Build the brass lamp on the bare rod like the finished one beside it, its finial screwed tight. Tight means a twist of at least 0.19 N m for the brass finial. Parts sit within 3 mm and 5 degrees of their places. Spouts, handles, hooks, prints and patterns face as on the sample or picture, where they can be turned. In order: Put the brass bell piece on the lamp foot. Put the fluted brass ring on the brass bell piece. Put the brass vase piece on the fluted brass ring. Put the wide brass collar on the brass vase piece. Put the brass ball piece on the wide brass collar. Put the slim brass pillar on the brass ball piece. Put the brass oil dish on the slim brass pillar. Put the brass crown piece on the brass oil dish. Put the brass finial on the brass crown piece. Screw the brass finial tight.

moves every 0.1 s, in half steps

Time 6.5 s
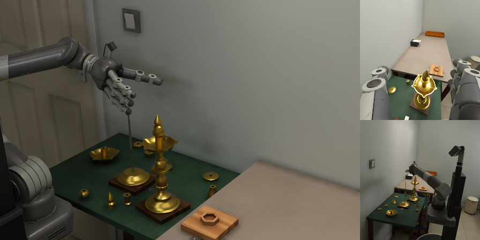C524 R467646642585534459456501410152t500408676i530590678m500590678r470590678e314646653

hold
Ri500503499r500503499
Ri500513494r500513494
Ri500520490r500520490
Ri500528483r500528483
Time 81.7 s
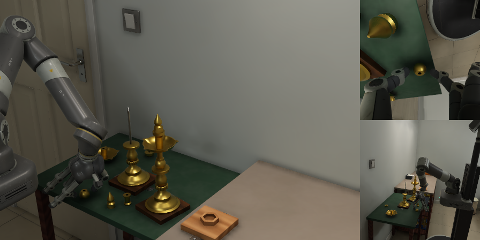C524 R411738650478592533413497451050t500462676i530622659m500535678r470625656e369607670

R497512500t500505500e502510507
R500508500m500494500
Rt500505500i500503497m500495500
Rt500505500m500495500
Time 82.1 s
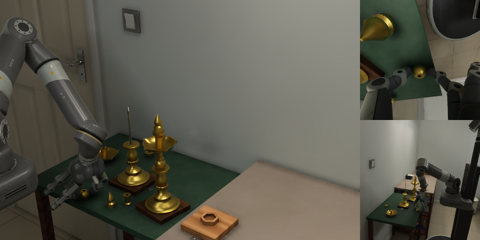C524 R411740650478592533413497451038t500467676i530621660m500528678r470625656e370609671

Rt500505500m500494500
R500500500t500505500m500495500
Rt500501500m500499500
Rt500506498i500502498m500490496r500497503
Rt500512496i500499501m500480492r500493506
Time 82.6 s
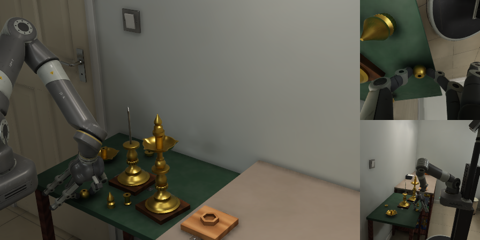C524 R411740650478592533413497451032t500470676i530620661m500525678r470625657e369608671

Rt500517494i500495504m500473489r500493506
Ri500493505m500475490r500492506
Rt500517494i500492506m500475490r500492506
Ri500492505r500492506
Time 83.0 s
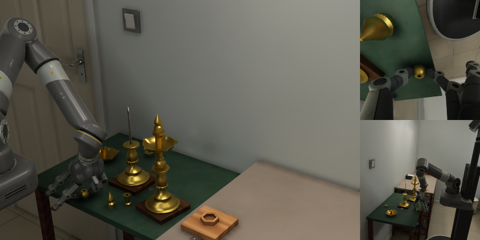C524 R411740650478592533413497451029t500471675i530613666m500524677r470615665e369609671

Ri500492505r500492505
Ri500493504r500492505
R500496500i500493504r500492505
R500492500i500493504r500492505
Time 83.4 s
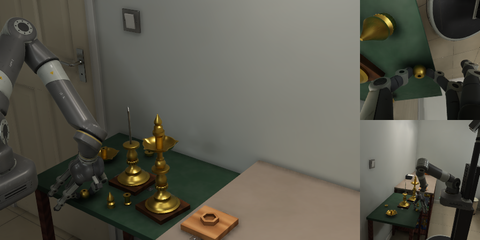C524 R411740650478592533413497451029t500471675i530604672m500524677r470606671e369608671

R500484500i500494503r500492504
R502474501500502500500
R509456504499506502500i500497501
R519434509500512500500i500497501r500496501
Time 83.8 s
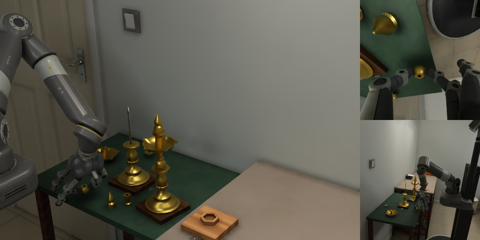C524 R412734650479592533412496453029t500471675i530598675m500524677r470598675e367603668

R527416510500522500500e465434460
R532406511500530500500e458434452
R533404512500532500500
R535404510500534500500i500499501
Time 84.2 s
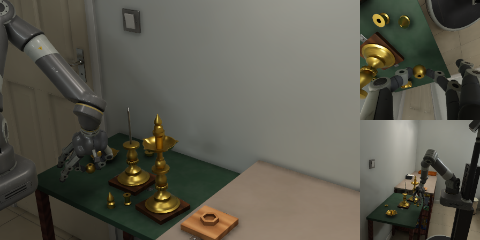C524 R419714653486592536404497472029t500471675i530596676m500524677r470594676e358588658

R534402508500534500500e450444444
R531400505500534500500e445458450
R530400507500534500500e443468453
R532402511500534500500e446478458
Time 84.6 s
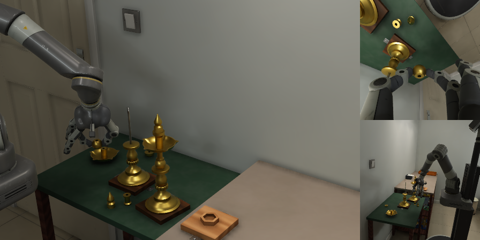C524 R426692654496592539400497498029t500471675i530595677m500524677r470594676e346577646

R535404516500534500500e454488469
R537408520500532500500e463494480
R544412527500532500500
R551420535500532500500
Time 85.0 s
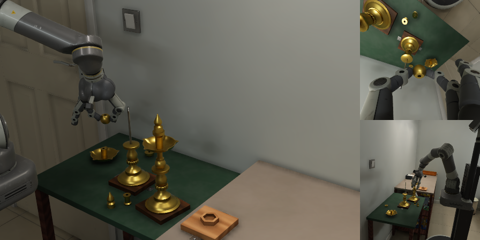C524 R435671659506592538403497524029t500471675i530595677m500524677r470594676e338575641

R557436544500530500500
R558450550503526500500
R550470546503518500500
R539486535500512500500
